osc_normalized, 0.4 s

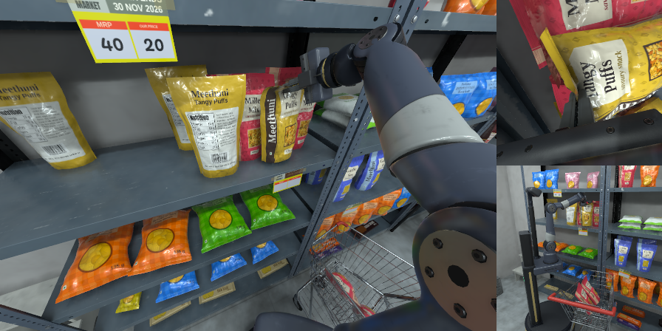R 556 183 1501, 60 69 -41, -27 -31 -91, 2. Base. Head 13 38. Camera 25 174 1616, 77 18 -61, 23 -97 0

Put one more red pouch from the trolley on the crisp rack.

[0.010, 0.050, -0.020, 0.000, 0.000, 0.000, 1.00, 0.000, 0.000, 0.000, 0.000, 0.000]
